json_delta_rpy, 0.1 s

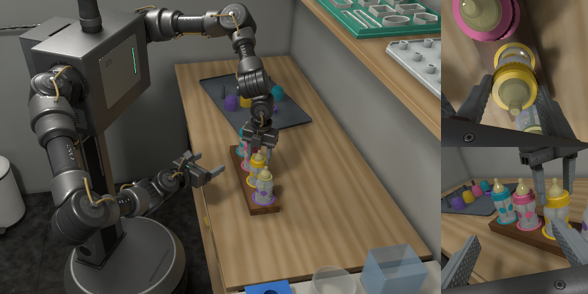R 448 -49 963, 32 93 -20, 94 -33 0, 88. L 582 62 934, 0 0 -100, 100 -4 0, 52. Base. Camera 854 -1061 1855, -27 75 -61, 94 35 1

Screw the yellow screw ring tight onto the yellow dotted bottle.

{"right": {"position": {"x": 8.3, "y": -4.8, "z": 0.1}, "rotation": {"roll": 0.1, "pitch": 0.1, "yaw": -1.5}}, "left": {"position": {"x": -0.4, "y": 0.8, "z": -0.1}, "rotation": {"roll": 0.0, "pitch": 0.0, "yaw": -11.9}, "grip": 0.40}}
